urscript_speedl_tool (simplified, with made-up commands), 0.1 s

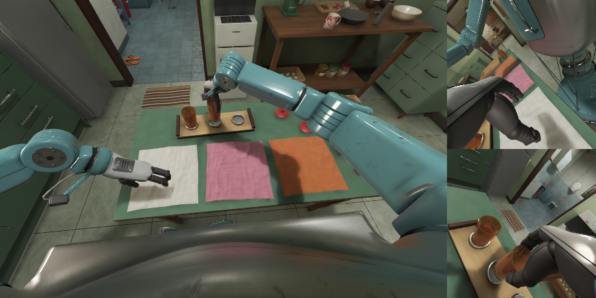R -41 433 467, 0 100 0, -47 0 89, 51, tips 15 13 124, 21 78 125, 4 79 125. L -222 443 141, 0 100 1, -100 0 -10, 75, tips 15 -1 124, 21 -91 125, 4 -91 125. Base. Camera 1346, 0 86 51, 100 0 0

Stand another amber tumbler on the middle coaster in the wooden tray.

right: speedl(in_tool([-0.005, 0.001, 0.029, 0.00, 0.00, 0.00]), a=5)
right: rq_move(160)
right: set_thumb([0.000, 0.000, 0.000])
right: set_index([0.000, 0.000, 0.000])
right: set_middle([0.000, 0.000, 0.000])
left: speedl(in_tool([0.000, 0.000, 0.000, 0.00, 0.00, 0.00]), a=5)
left: rq_move(55)
left: set_thumb([0.000, 0.000, 0.000])
left: set_index([0.000, 0.000, 0.000])
left: set_middle([0.000, 0.000, 0.000])
set_base([0.000, 0.000, 0.00])
